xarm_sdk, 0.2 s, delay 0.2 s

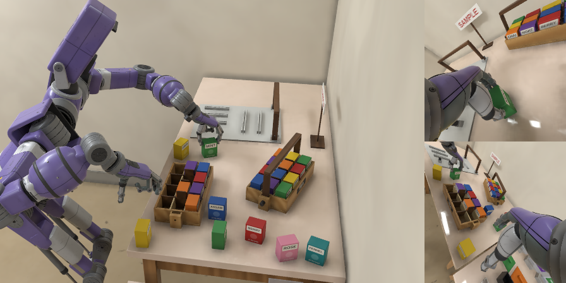R 344 -356 222, -1 0 -100, 92 39 0, 92, tips 16 -6 124, 24 100 125, 7 101 126, -10 40 66. L 565 176 67, 0 0 -100, -97 -26 0, 52, tips 15 -14 124, 24 -81 125, 6 -81 125, -10 -40 62. Base. Camera 521 -1425 1064, 3 85 -53, 100 -4 0
right.set_servo_cartesian([343.6, -356.4, 221.9, -179.7, -0.1, 113.1])
right.set_gripper_position(815)
right.move_thumb(15.5, -6.4, 124.5)
right.move_index(23.7, 100.4, 125.4)
right.move_middle(6.7, 100.8, 125.6)
right.move_ring(-10.2, 40.4, 65.7)
left.set_servo_cartesian([565.1, 176.2, 67.3, -179.9, -0.1, -75.0])
left.set_gripper_position(462)
left.move_thumb(15.2, -14.2, 124.1)
left.move_index(23.8, -81.4, 125.3)
left.move_middle(6.1, -81.4, 124.9)
left.move_ring(-9.8, -40.0, 61.8)
base.move(0.0, 0.0, 0.0)

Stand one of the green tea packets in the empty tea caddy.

right.set_servo_cartesian([343.4, -356.4, 221.9, -179.7, -0.1, 113.1])
right.set_gripper_position(816)
right.move_index(23.4, 100.1, 125.5)
right.move_middle(6.7, 100.9, 125.6)
right.move_ring(-10.2, 40.4, 64.9)
left.set_servo_cartesian([560.2, 168.7, 102.9, -179.9, 0.0, -89.0])
left.set_gripper_position(331)
left.move_thumb(16.4, -33.7, 121.2)
left.move_index(22.6, -71.0, 124.5)
left.move_middle(6.0, -69.8, 123.1)
left.move_ring(-9.8, -41.0, 57.8)
base.move(-0.1, 0.1, 0.0)
